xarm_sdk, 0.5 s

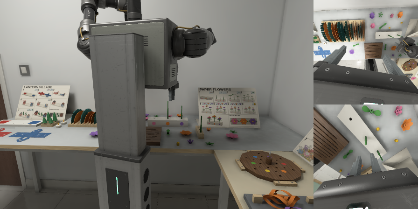R 475 -63 206, 0 1 -100, 97 -23 0, 26. L 471 229 543, 0 0 -100, 0 -100 0, 110. Base. Camera -741 -369 474, 92 32 -24, 32 -95 -1
right.set_servo_cartesian([475.2, -63.4, 205.9, 179.8, -0.4, 76.5])
right.set_gripper_position(200)
left.set_servo_cartesian([471.0, 229.0, 542.9, 179.9, 0.1, 0.0])
left.set_gripper_position(850)
base.move(0.0, 0.0, 0.0)

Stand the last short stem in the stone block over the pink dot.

right.set_servo_cartesian([401.5, -170.2, 194.2, 179.9, 0.0, 80.4])
left.set_servo_cartesian([470.8, 227.5, 543.5, 180.0, 0.0, 0.0])
base.move(0.1, 0.0, 0.0)
